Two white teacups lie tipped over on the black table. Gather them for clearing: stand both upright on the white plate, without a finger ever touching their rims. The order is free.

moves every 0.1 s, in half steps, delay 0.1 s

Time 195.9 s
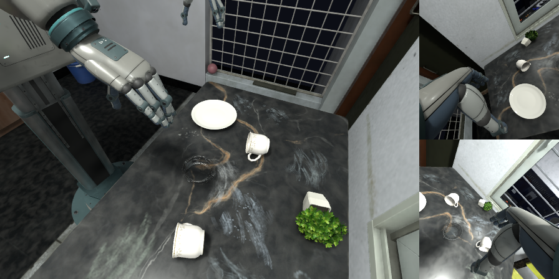C547 R465564327500600501597501474093t515490622i521603619m504605623r487605619l472601598e361485341 L491557423500600500404500526093t515510622i521397619m504395623r487394619l472398598e390478419

hold
R500504500 L500504500
R500514500e500514500 L500514500e500514500
R500528500e500530500 L500528500e500530500
R500540500e500540500 L500540500e500540500
R500548500e502542501 L501548498e502540501
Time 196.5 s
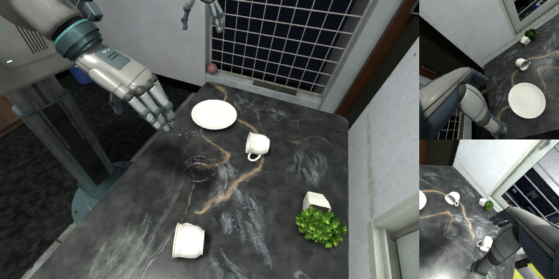C547 R465569327499600501597501474093t515490622i521603619m504605623r487605619l472601598e361488341 L491561423500600500404499526093t515510622i521397619m504395623r487394619l472398598e390481419

R500552500e503544500 L500552500e503542502
R500544500e501542498 L500544500e502542501
R500544500e500542500 L500544500e502542501
R500540500e500540500 L500540500e500540500
R500540500e500542500 L500542500e500540500
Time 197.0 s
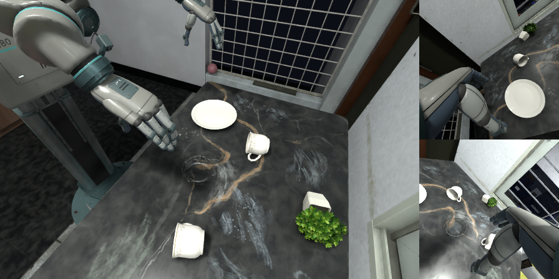C547 R465582327500600501597501474093t515490622i521603619m504605623r487605619l472601598e362500341 L491574423500600500404500526093t515510622i521397619m504395623r487394619l472398598e390492420

R500538500e500540500 L500540500e498542499
R501540498e500540500 L500540500e498542499
R500540500e500540500 L500540500e500540500
R500538500e500540500 L500538500e498540499
R500538500e500540500 L500538500e498540499
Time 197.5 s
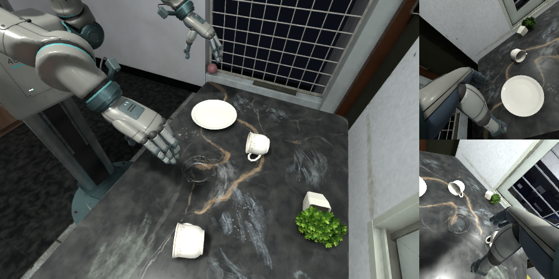C547 R465593327499600501597501474093t515490622i521603619m504605623r487605619l472601598e362511341 L491585423500600500404500526093t515510622i521397619m504395623r487394619l472398598e390504419

R500534500e497540500 L500534500e497542498
R500524500e496536499 L500524500e494538498
R500510500 L500510500e496520499
Le498504499
hold
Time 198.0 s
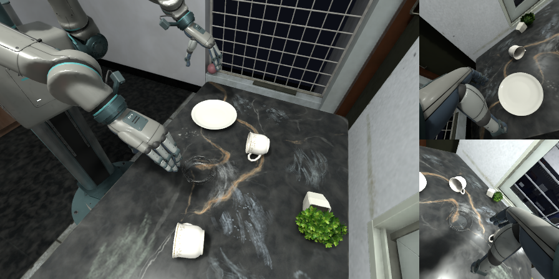C547 R465599327500600501597501474093t515490622i521603619m504605623r487605619l472601598e361520341 L491592423500600500404500526093t515510622i521397619m504395623r487394619l472398598e389513419

hold
hold
R501502498500502500500 L501502498500502500500
R502502494502504501500 L505502496501506498500
R504504488503510500500 L513502490504514498500
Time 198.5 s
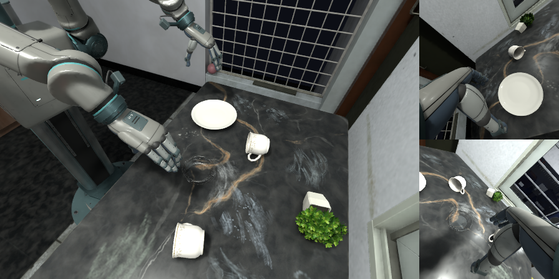C547 R465599327499600501596501474093t515490622i521603619m504605623r487605619l472601598e361520342 L492592423500600501404500527093t515510622i521397619m504395623r487394619l472398598e390513419

R506506482506516499500 L519502481505522496500
R509506477507520498500 L525504476506528495500
R510508473507524498500 L528504476506532495500
R511510468508528499500 L529506474506534492500
R511510468510528497500 L530506473506534492500
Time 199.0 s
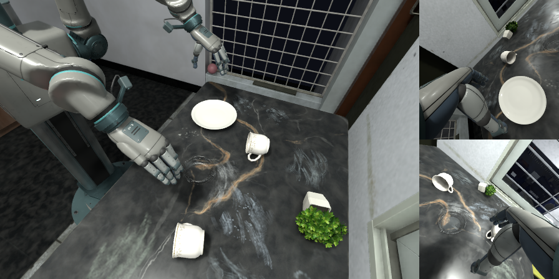C547 R468601320501600508589502454093t515490622i521603619m504605623r487605619l472601598e366522344 L499593417506600506415502553093t515510622i521397619m504395623r487394619l472398598e398512427

R511508468508528496500 L530506473506534492500e538502526
R512508467508530496500 L529504474504534491500e540504527
R511510468508530496500 L529504474504534491500
R510510470508528496500 L529506477503534492500
R510510470508528493500 L529506477502534491500
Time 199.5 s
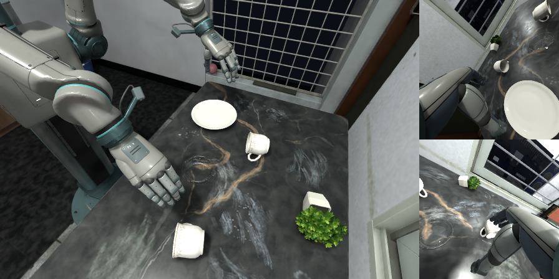C547 R471603312507599514575504434093t515490622i521603619m504605623r487605619l472601598e370524346 L506594410515599507434504575093t515510622i521397619m504395623r487394619l472398598e406512432

R509510467508530493500 L531504475503534490500
R509508467506530495500 L531504475503534490500
R511510468506528495500 L529504477502534491500
R511510468506528492500 L531506478500534490500
R510510470506528492500e515516496 L531506475500532490500
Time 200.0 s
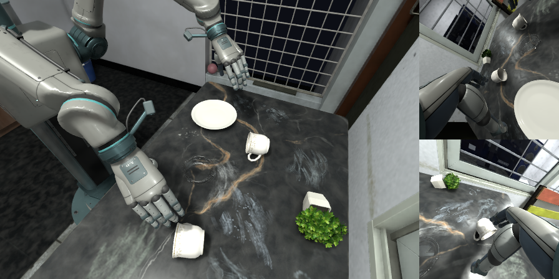C547 R474606304517597518554506416093t515490622i521603619m504605623r487605619l472601598e375529348 L515595403525597503462507592093t515510622i521397619m504395623r487394619l472398598e418516440

R510508470506530492500e513516490 L531506475500534490500
R508512469505530494500e514518491 L531504478499532492500
R508510469503530492500e515518493 L531504478497532490500
R510510470504530491500e515518496 L533506479497534490500
R510510473504528491500e516520495 L533506479496534492500
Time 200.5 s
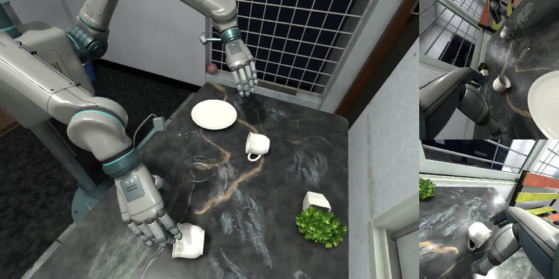C547 R477608295529594516529507405093t515490622i521603619m504605623r487605619l472601598e379534346 L524596397533594493494510599093t515510622i521397619m504395623r487394619l472398598e431525445

R511510471504528491500e515522493 L534506478496534492500
R509510472503528492500e513522492 L534506478494532491500
R507508473502526491500e513520492 L531504478494530491500
R507508478500522493500e510516490 L527504483496528492500
R506506482502518494500e508514489 L523504485496524495500
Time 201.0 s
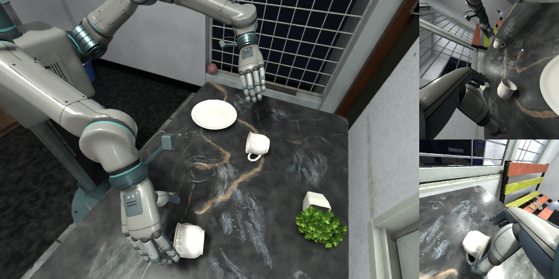C547 R480611287540591510504509400093t515490622i521603619m504605623r487605619l472601598e383539344 L533597390536591478526513596093t515510622i521397619m504395623r487394619l472398598e444539445

R504504488501512496500e504510491 L517504490497514498500
R502504494500508497500e500506493 L509502494498508499500
hold
L500500500498500499500
hold
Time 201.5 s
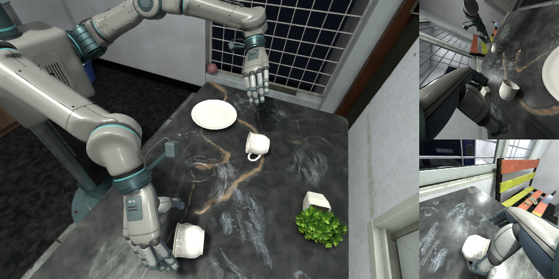C547 R481612285543590507496509401093t515490622i521603619m504605623r487605619l472601598e384541342 L536598388535590473536514592093t515510622i521397619m504395623r487394619l472398598e449548443

hold
R501502498 L500500500
R503506500
R504518501e502508487
R509532502
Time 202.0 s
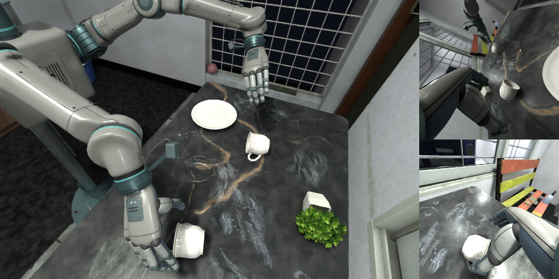C547 R481613285543590507496509400093t515490622i521603619m504605623r487605619l472601598e385542341 L536598389535589472535514592093t515510622i521397619m504395623r487394619l472398598e449548443

R512542501
R515548503
R515548503
R516548502e514536491
R514542501e511534486
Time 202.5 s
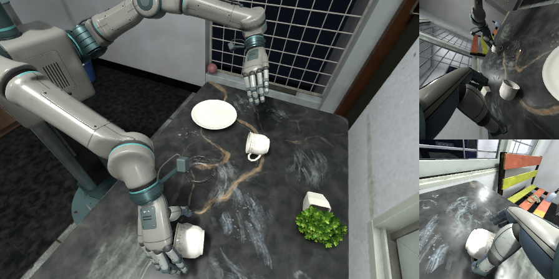C547 R484625286543590507496509401093t515490622i521603619m504605623r487605619l472601598e388549340 L536598389535589473535514592093t515510622i521397619m504395623r487394619l472398598e449548443

R510536500e508528489
R507520500
R503510502
hold
R500502500
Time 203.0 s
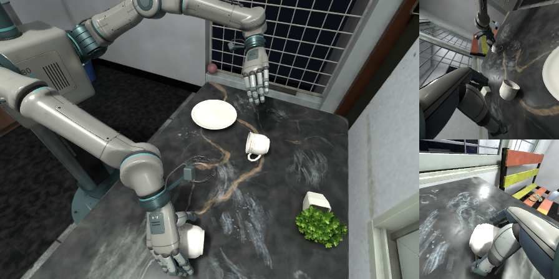C547 R487631286543590507496509401093t515490622i521603619m504605623r487605619l472601598e390555337 L536598388535589473535514592093t515510622i521397619m504395623r487394619l472398598e449548443

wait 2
Rt500507500i500494502m500493500
Rt499517501i500483504m500482502
Rt498523503i500483504m500482502
Rt499521502m500484500
Rt499517501i500493501m500491499
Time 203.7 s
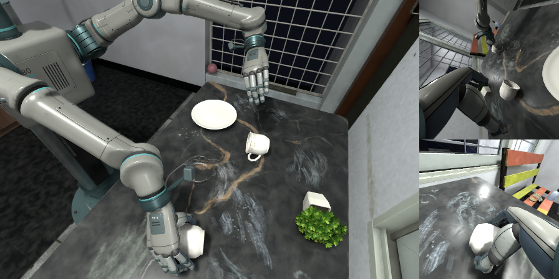C547 R487631286543590507496509401072t514504623i521590623m504591625r487605619l472601598e390555337 L536598388535589473535514592093t515510622i521397619m504395623r487394619l472398598e449548443

Rt499512500i500498500m500494498
Rt497511500m500492498
Rt497511500m500490498
Rt497511499
hold
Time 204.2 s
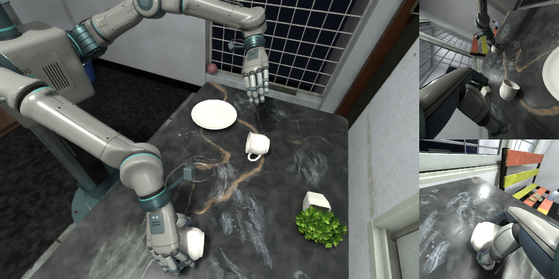C547 R487631286543590507496509401063t512509625i521588623m504586623r487605619l472601598e390555337 L536598389535589473535514592093t515510622i521397619m504395623r487394619l472398598e449548443

Rt499512499
R500502500
hold
R500496500
R500486500
R500464500
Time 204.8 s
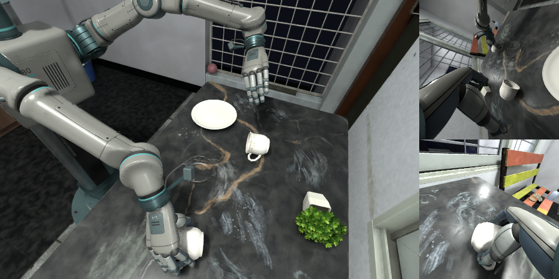C547 R486631286543590507496509401063t510509624i521588623m503586623r487605619l472601598e390555337 L536598389535589473535514592093t515510622i521397619m504395623r487394619l472398598e449548443

R502444501
R501438508499494504500
R503444517500486507500
R504462528499478512500
R507480538498472516500
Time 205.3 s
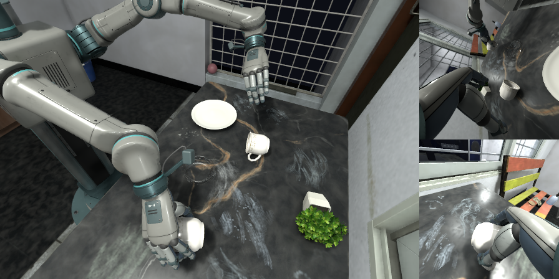C547 R487618288540591509501509400063t510509624i521588623m503586623r487605619l472601598e388549337 L536598388535589473535514592093t515510622i521397619m504395623r487394619l472398598e449548443

R510490544497468518500
R508494546497468518500
R510494547496466519500
R510494547494466518500
R509496549494468515500
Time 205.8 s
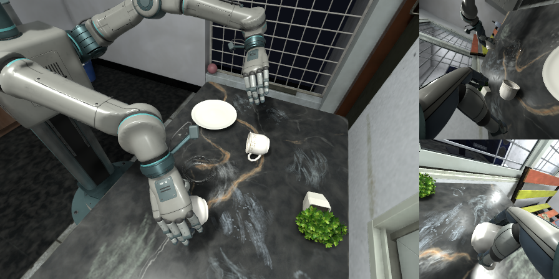C547 R488615300521597515528508404063t510509624i521588623m503586623r487605619l472601598e387549338 L536598388535589473535514592093t515510622i521397619m504395623r487394619l472398598e449548443

R508496550493466517500
R509496549491466516500
R509496549491468516500
R508496550489468514500
R506496552488466513500
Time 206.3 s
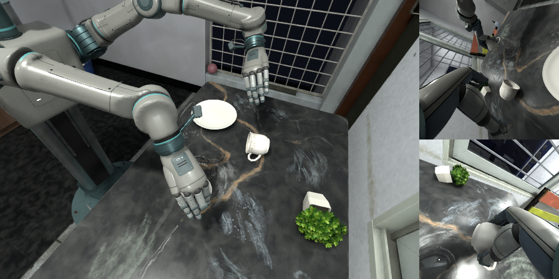C547 R490614313502599511555508417063t510509624i521588623m503586623r487605619l472601598e389550341 L536598388535589473535514592093t515510622i521397619m504395623r487394619l472398598e449548443

R506494549488468513500
R508496553488468513500e506508512
R508498550486466512500e505506506
R508496550486466509500e504502508
R506496552486468509500e501502508
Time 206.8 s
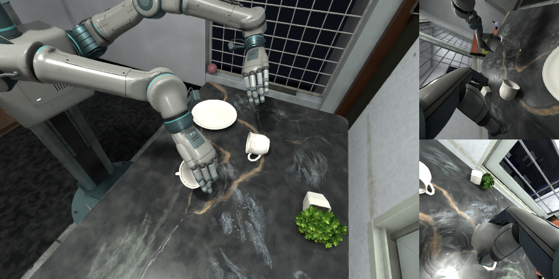C547 R491613326488599497578507438063t510509624i521588623m503586623r487605619l472601598e390551345 L536598388535589473535514592093t515510622i521397619m504395623r487394619l472398598e449548443

R505496554486468509500e503502510
R504498552484468508500e501500508
R504498552482468507500e502502504
R504496552484468505500e501500506
R505496551484468505500e500498510
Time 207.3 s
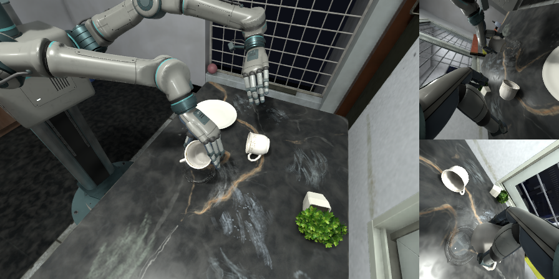C547 R493612340485596477593506464063t510509624i521588623m503586623r487605619l472602598e391551347 L536598388535589473535514592093t515510622i521397619m504395623r487394619l472398598e449548443

R504498552482466504500e500498507
R502498551483468503500e499496504
R501498553482468501500e499498502
R502498551483468500500e499496504
R500500550483468500500e498494506
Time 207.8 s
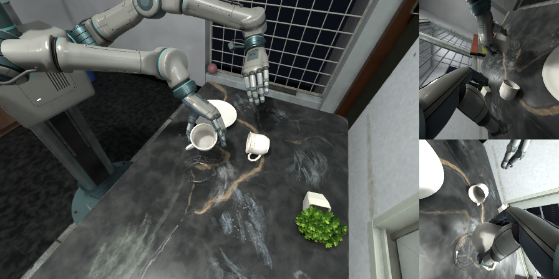C547 R494611354492590457600505493063t510509624i521588623m503586623r487605619l472602598e391551349 L536598388535589473535514592093t515510622i521397619m504395623r487394619l472398598e449548443

R500498550481468499500e499498502
R499496552482468497500e499496502
R499498552482468497500e496492505
R500498550484468495500e498496499
R500498550485468494500e499500494
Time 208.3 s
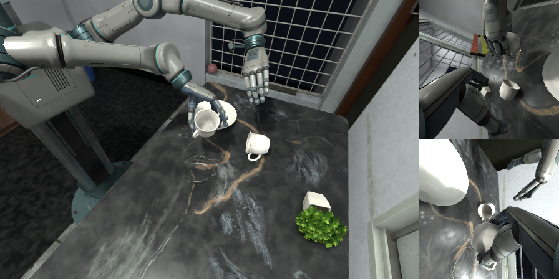C547 R494610367509581443597505523063t510509624i521588623m503586623r487605619l472602598e391549350 L536598388535589473535514592093t515510622i521397619m504395623r487394619l472398598e449548443

R499498549483468493500e498496499
R498500546483468493500e500498497
R499500549484468491500e502504491
R498498546486468489500e502502494
R498498546486468489500
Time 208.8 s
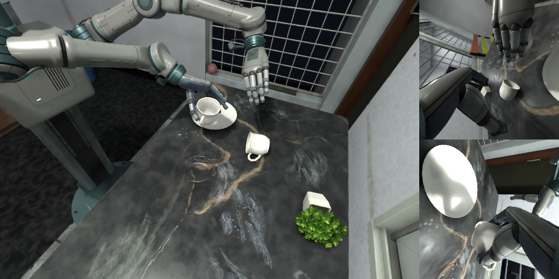C547 R495610380534570437586504551063t510509624i521588623m503586623r487605619l472602598e390549349 L536598389535589472535514592093t515510622i521397619m504395623r487394619l472398598e449548443

R498500546487468488500
R499502549487468488500e503510490
R500504544487468488500e507520480
R500514540490470487500e507520488
R499528539492472487500
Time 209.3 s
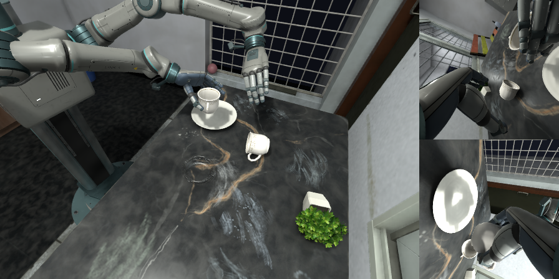C547 R496609393559557443567503574063t510509624i521588623m503586623r487605619l472602598e391551347 L536598389535589472535514592093t515510622i521397619m504395623r487394619l472398598e449548443

R499546532493478490500
R500558520495486494500e517548490
R501560508e517560483
R500550500501498498500e512550487
R498532499
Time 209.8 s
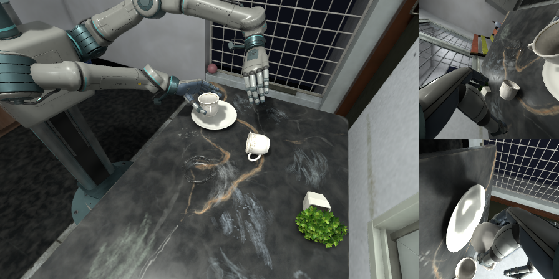C547 R496623400573549452554503584063t510509624i521588623m503586623r487605619l472602598e395563344 L536598388535589473535514592093t515510622i521397619m504395623r487394619l472398598e449548443

R498516499
R500504500
hold
hold
R500500500
R500502500
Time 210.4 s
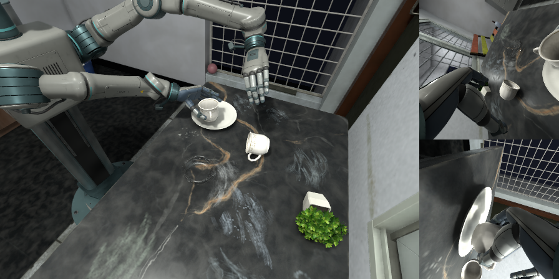C547 R496626400573549452554502584063t510509624i521588623m503586623r487605619l472602598e395565344 L536598388535589473535514592093t515510622i521397619m504395623r487394619l472398598e449548443

R500508500500500503500
R501512498
R501514498502500504500
R501518498502500504500
R501516498502500504500
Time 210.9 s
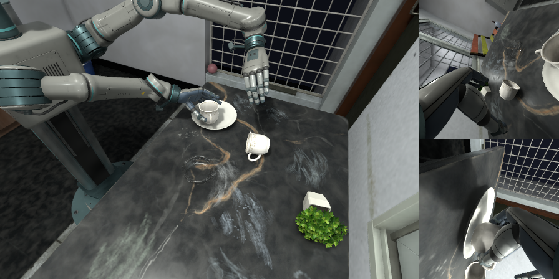C547 R497629400572551453554502584063t510509624i521588623m503586623r487605619l472602598e395566345 L536598388535589473535514592093t515510622i521397619m504395623r487394619l472398598e449548443

R501514498502500504500
R500508500
hold
R500504500
hold
hold
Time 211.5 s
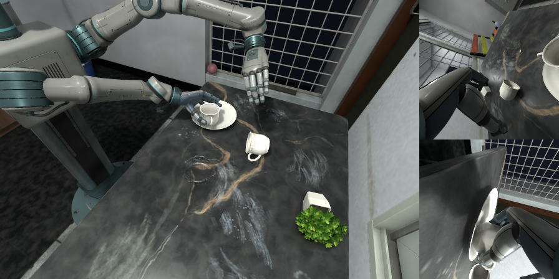C547 R497631400571553453554503584063t510509624i521588623m503586623r487605619l472602598e396567345 L536598388536589473535514592093t515510622i521397619m504395623r487394619l472398598e449548443

Rt509495501i500506499m500508500
Rt515491501i500512497m500517499
Rt518488500i500512497m500518499
Rt508490499i500512496m500516498
Rt499490498i500509497m500508500
Rt492490496i500505498m500502501
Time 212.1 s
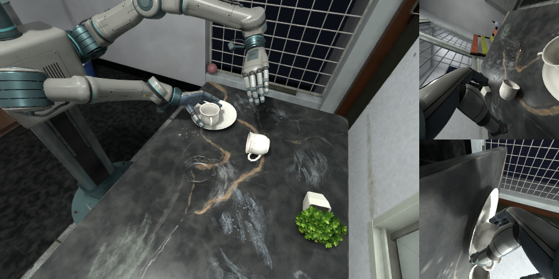C547 R497632400571553453554503584087t523500625i521601620m503603622r487605619l472602598e396567345 L536598389535589473535514592093t515510622i521397619m504395623r487394619l472398598e449548443

Rt492492496
Rt495497498
Rt500499500m501499500
Ri500501500
Rt502499500
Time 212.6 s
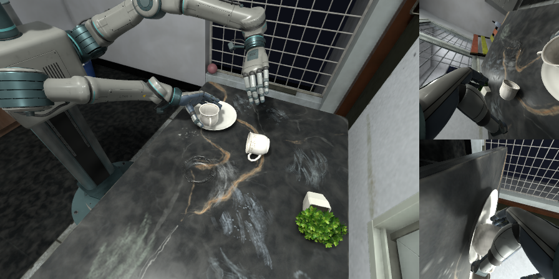C547 R497632400571553453554503584093t516491622i521606618m503605623r487605619l472602598e396567345 L536598388535589473535514592093t515510622i521397619m504395623r487394619l472398598e449548443

Rt501499500
Lt504503499i501491496m500501500r500499499l500505503
Rt501498500 Li502492496l499510505
Li502492496l496515507
Li502490495r500503500l496513505
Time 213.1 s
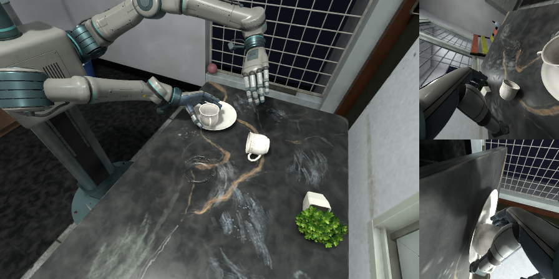C547 R497632400571553453554503584093t517489622i521607618m504605623r487605619l472602598e396567345 L536598388535589473535514592093t518512621i523390616m504396623r487394619l471405602e449548443

Li501486492r500504501l497516504
Li501487491r500505501l499516503
Lr500505501l501515502
Li500496497r500504500l503514500
Lr500503500l505514499
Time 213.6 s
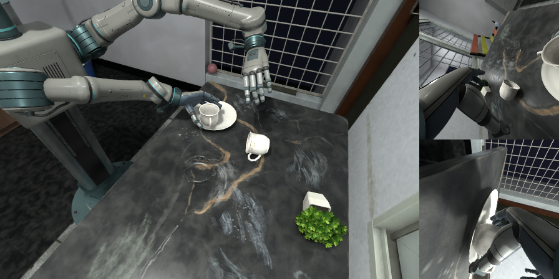C547 R497632400571553453554503584093t518488622i521607618m504605623r487605619l472602598e396567345 L536598388535589473535514592093t519512621i524374607m504396623r487400620l468428608e449548443

Li500499499l505514498
Ll505513497
Ll505513496
Ll505513495
Ll505512494
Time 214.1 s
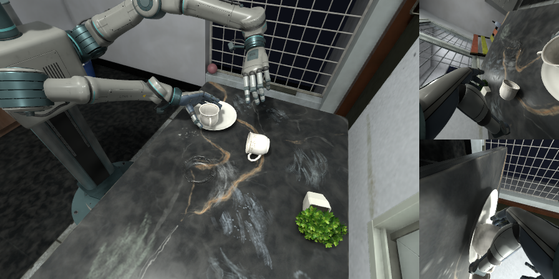C547 R497632400571553453554503584093t518488622i521607618m504605623r487605619l472602598e396567345 L536598388535589473535514592093t519512621i524373606m504396623r488402620l476449604e449548443

R496496502 L500500497l505512493
R490490507 L500502497l504510493
R477476515 L499506492503500500500l503507494
R466462522 L497510483504500498500l502504495
R459454525 L496516472505500496500l501503496
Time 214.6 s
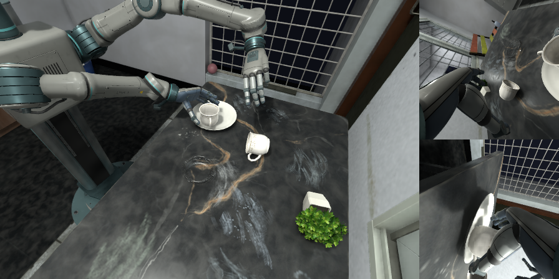C547 R492627403571553453554503584093t518488622i521607618m504605623r487605619l472602598e395563344 L536599386536590474535513593093t519512621i524373606m504396623r488402620l483465594e449548442

R458452523500500503500 L495522464505500496500l501503496
R461462506502500507500 L493528455506500495500l500503496
R464474481507500510500e480472463 L494530451506500495500l500502496
R460476453514502518500e469470437 L494532448506500495500l500502496
R455476430517502525500e457462426 L494532448508500493500l501501496
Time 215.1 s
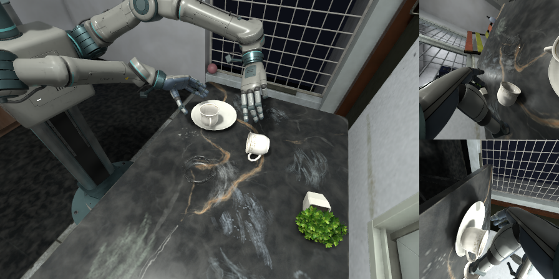C547 R482618403567559456553503585093t518488622i521607618m504605623r487605619l472602598e391555340 L534606376539589479536507593093t519512621i524373606m504396623r488402620l483469588e449548436

R451474419517500530500e444456424 L492528454508500493500l501501496
R449476415519500531500e437460426 L491526461506500495500l500501496
R456478425517500527500e442474437 L496518472504500498500l500501496
R463480435515500523500 L498512479503500500500l500501496
R475490459511500516500 L500508487501500498500l500501495
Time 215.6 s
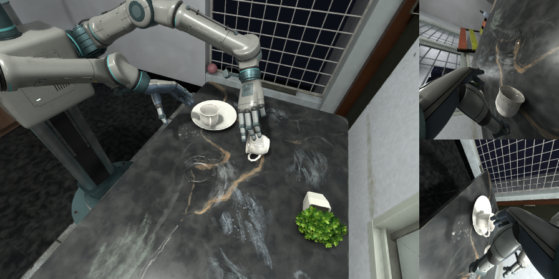C547 R469612383550580467553502585093t518488622i521607618m504605623r487605619l472602598e376545320 L533612366543589484536500593093t519512621i524373606m504396623r488402620l484471582e448550428

R487494478506502509500 Ll500501495
R496498492 L500500500l500501495
Ll500501495
Ll500500495
Ll500500496
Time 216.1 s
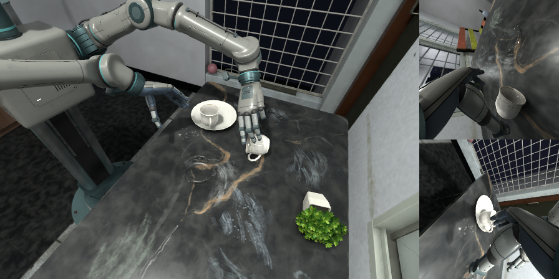C547 R466611379545584470553502585093t518488622i521607618m504605623r487605619l472602598e372545315 L533613365544589484536499593093t519512621i524373606m504396623r488402620l484472574e448550426

L500500500l500500496
L502504501l499500496
L503510500l499500496
L507524498l499499496
L511538496l500499496
L514550495l500499497
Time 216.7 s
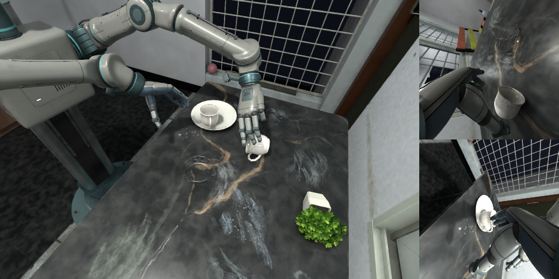C547 R466611378545584469553502585093t518488622i521607618m504605623r487605619l472602598e372545316 L533616364544589484536499593093t519512621i524373606m504396623r488402620l483472567e449552426

L516554495500498500500
L515550496
L512544497
L508528499
L504514498
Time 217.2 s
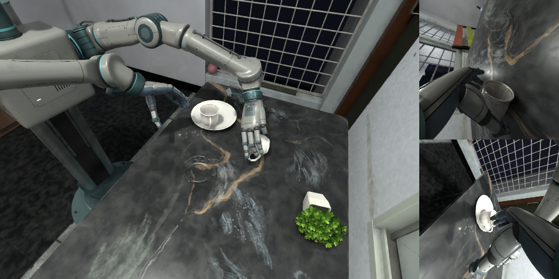C547 R466611378545584469553502585093t518488622i521607618m504605623r487605619l472602598e372545316 L537630363543589484535499594093t519512621i524373606m504396623r488402620l483471564e452565424

L501504498
hold
hold
Lt499495501m500512501r500510501
Lt498483501m500517501r500516502
Lt496480504m500516501r500515501
